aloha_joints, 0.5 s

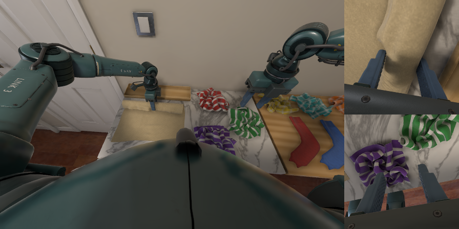R joints 122 56 -124 115 -76 77 -128, 407 -257 1052, -1 0 -100, 0 -100 0, 49. L joints 87 24 -116 73 -80 67 -43, 516 150 871, -9 -1 -100, 100 2 -9, 47. Torso joints 456. Base. Head 6 54. Camera 102 7 1374, 58 6 -81, 10 -100 0
[1.524, 0.422, -2.017, 1.275, -1.391, 1.170, -0.742, 0.42, 2.138, 0.981, -2.167, 2.010, -1.328, 1.352, -2.231, 0.45, 0.456, 0.000, 0.000, 0.000, 0.098, 0.951]

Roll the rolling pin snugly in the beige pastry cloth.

[1.444, 0.287, -1.959, 0.924, -1.215, 1.405, -0.978, 0.38, 2.138, 0.981, -2.167, 2.010, -1.328, 1.352, -2.231, 0.45, 0.456, 0.000, 0.000, 0.000, 0.099, 0.949]
